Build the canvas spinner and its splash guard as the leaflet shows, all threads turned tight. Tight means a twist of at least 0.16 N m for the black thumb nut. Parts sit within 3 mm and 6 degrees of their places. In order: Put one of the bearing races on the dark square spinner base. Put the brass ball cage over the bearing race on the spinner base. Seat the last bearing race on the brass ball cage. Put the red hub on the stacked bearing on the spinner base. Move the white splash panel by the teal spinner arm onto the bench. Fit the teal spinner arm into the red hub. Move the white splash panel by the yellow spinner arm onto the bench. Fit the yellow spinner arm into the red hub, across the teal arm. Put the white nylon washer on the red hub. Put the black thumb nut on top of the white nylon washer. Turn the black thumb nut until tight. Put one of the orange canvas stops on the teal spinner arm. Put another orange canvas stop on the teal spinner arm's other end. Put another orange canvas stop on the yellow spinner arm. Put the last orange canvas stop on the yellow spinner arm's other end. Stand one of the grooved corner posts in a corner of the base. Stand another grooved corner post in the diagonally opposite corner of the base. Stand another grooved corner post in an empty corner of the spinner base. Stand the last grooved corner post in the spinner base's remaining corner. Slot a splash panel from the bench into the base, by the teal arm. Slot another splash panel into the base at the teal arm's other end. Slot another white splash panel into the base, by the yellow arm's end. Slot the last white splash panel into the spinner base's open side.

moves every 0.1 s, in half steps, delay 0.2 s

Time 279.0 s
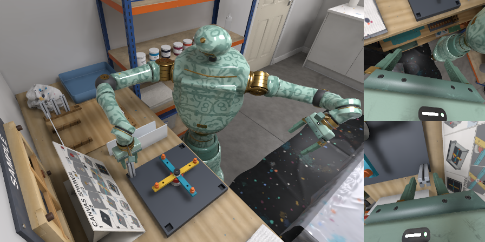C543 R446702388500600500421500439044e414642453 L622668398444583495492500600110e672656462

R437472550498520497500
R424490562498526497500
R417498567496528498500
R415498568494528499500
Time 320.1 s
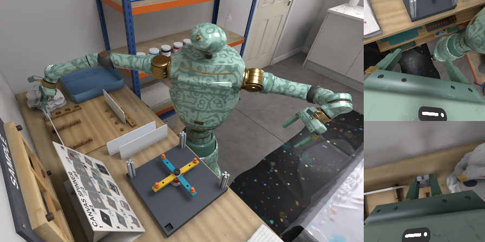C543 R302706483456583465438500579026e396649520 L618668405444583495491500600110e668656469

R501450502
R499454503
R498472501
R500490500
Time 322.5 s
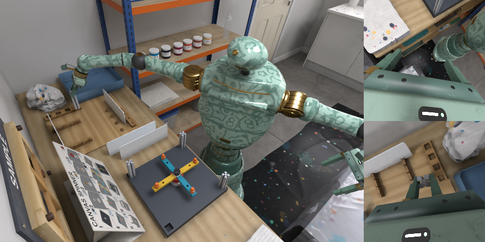C543 R343694497450583475455500590026e443647516 L637668356444583507512500599110e698656408

hold
hold
R510496490
R523492477
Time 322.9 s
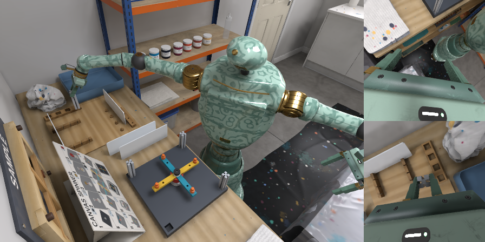C543 R343694497450583475455500590026e443647516 L636668356444583507512500599110e698656408

R537488462500498500500
R547488451
R557486439500498500500
R568482426500496500500
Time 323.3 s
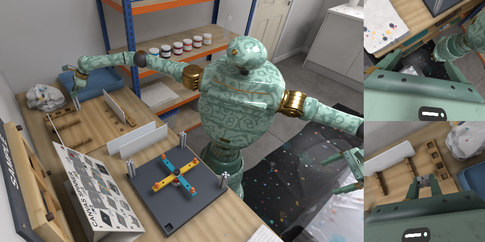C543 R347693492450583475455500589026e446645521 L636668356444583507512500599110e698656408

R574480420
R576480419499496498500
R576480416e506496508
R576480416500496500500
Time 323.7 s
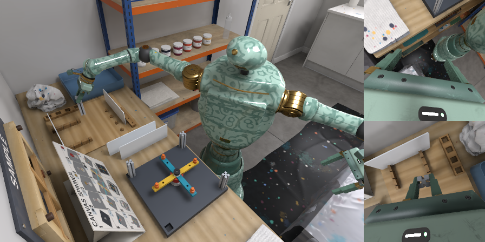C543 R361690477450583475454499589026e450641528 L636668356444583507512500599110e698656408

R576480416
R577480418499496498500
R576480416
R574480417500496500500
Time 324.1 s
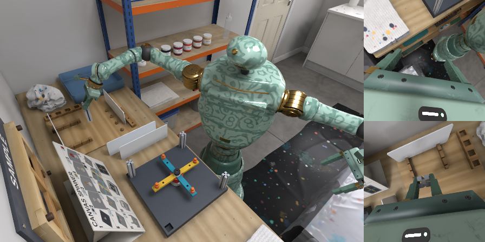C543 R379685457451583473451499587026e450640528 L636668356444583507512500599110e698656408

R576480416500496500500
R574480417
R574482417499498498500
R574480417497496499500
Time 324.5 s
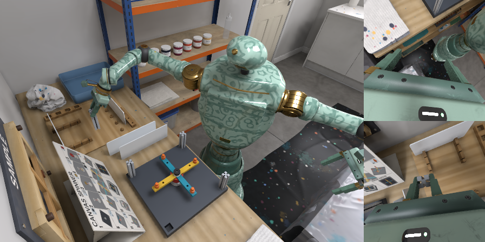C543 R393682441451583472449499586026e447640523 L636668356444583507512500599110e698656408

R574480417498496501500
R574480417500496500500
R574480417
R574482417500498500500
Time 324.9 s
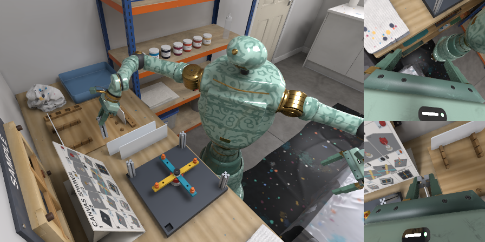C543 R409678423452583471448500585026e441645510 L636668356444583507512500599110e698656408

R576480416498496501500e488518397
R577480418
R576482419500498500500
R576488419499496498500
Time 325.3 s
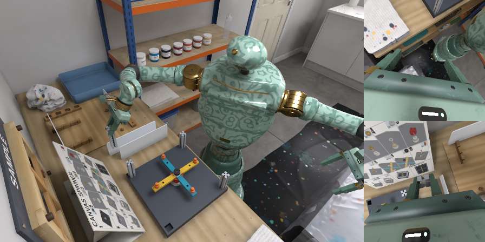C543 R425674405453583470446500584026e436651489 L636668356444583507512500599110e698656408

R576492416
R577500418500496500500
R577512418500496500500
R576524419
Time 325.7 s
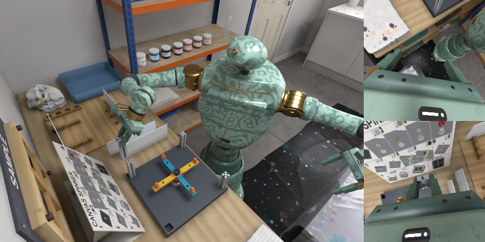C543 R442671387454583469444500583026e438651466 L636668356444583507512500599110e698656408

R573530423497496499500
R573532423
R573534423499496498500
R572536421e561526422
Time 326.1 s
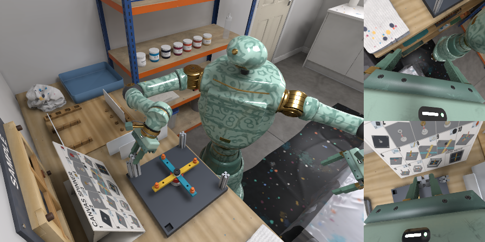C543 R458675369454583468442500582026e446652446 L636668356444583507512500599110e698656408

R571540423498496501500e567532428
R570542425498496501500
R570542428
R566542430499496498500
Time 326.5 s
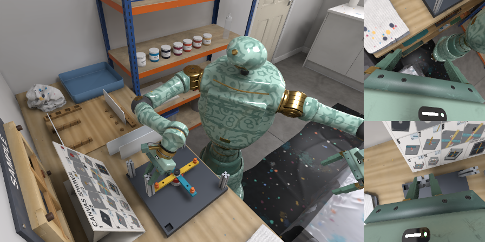C543 R475684350455583467440499580026e463657425 L636668356444583507512500599110e698656408

R558538436
R547532448
R534524462
R524516474
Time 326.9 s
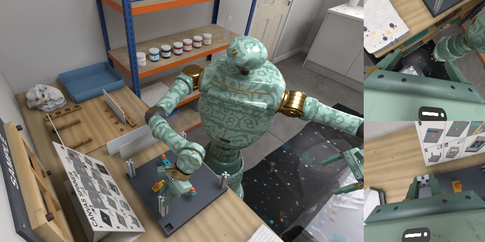C543 R487692337455583466439500579026e475660417 L636668356444583507512500599110e698656408

R511508488499498498500
R502504496
R498500501500498500500
hold
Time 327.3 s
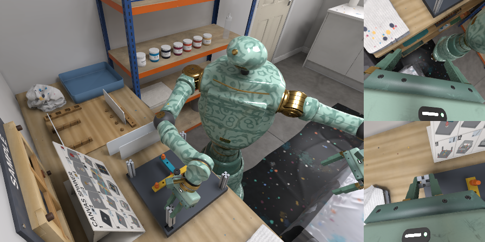C543 R493696331456583466439500579026e483661413 L636668356444583507512500599110e698656408

R498500501
R499508498
R501514497498500501500
R501518497
